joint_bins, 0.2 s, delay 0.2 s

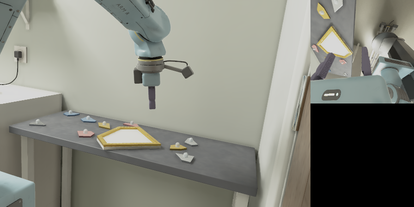R joints 112 40 88 113 -66 72 -138, 335 -343 196, 16 -7 -98, -92 -36 -12, 72. Torso joints 425. Camera -265 -555 329, 93 31 -20, 34 -94 9

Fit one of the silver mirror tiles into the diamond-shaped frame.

117 133 118 129 113 113 127 99 128
